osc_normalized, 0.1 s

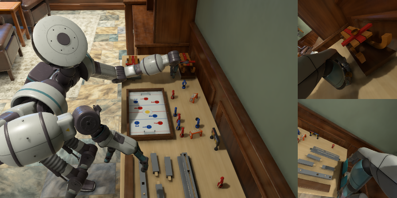R 543 -402 350, 0 0 -100, 100 0 0, 119, tips 21 -14 152, 30 130 154, 6 130 155. L 649 741 21, 0 0 -100, 17 -99 0, 15, tips 21 -38 153, 34 -76 155, 8 -72 154. Base. Camera 713 -963 1127, -12 77 -63, 99 16 2

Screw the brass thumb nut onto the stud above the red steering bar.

[0.000, 0.000, 0.000, 0.000, 0.000, 0.000, -1.00, 0.000, 0.000, 0.000, 0.000, 0.000, 0.000, 0.000, 0.000, 0.000, 0.000, 0.002, 0.000, 0.000, 0.000, 0.000, 0.99, 0.000, 0.000, 0.000, 0.000, 0.000, 0.000, 0.000, 0.000, 0.000, 0.001, -0.002, -0.001]
